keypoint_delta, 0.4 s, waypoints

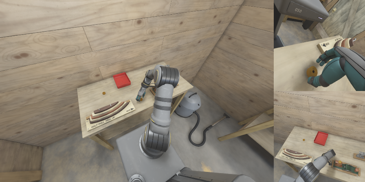R 36 644 445, -1 100 0, -69 0 -72, 42, tips 12 12 105, 17 66 105, 4 67 106. Base. Camera 1554, 0 77 63, 100 0 0

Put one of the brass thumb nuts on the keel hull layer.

R500515499489500490511500513t501508500i500490500m500490500 B500501500
